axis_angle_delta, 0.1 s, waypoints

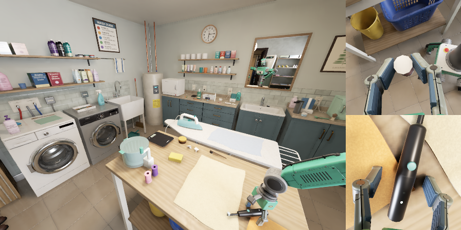R 335 -506 878, 4 18 -98, 97 -26 0, 63. L 295 239 998, 30 -64 -71, -91 -42 0, 27. Base. Head -20 22. Camera 130 -33 1523, 87 -31 -38, -34 -94 0

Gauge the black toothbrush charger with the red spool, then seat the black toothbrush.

right position: 0.0 0.0 0.0; rotation: -0.79 -0.62 0.00 0.1; gripper: 2.8
left position: 0.0 0.1 0.0; rotation: 0.00 0.10 0.99 0.8; gripper: 0.0
base: 0.0 0.0 0.0
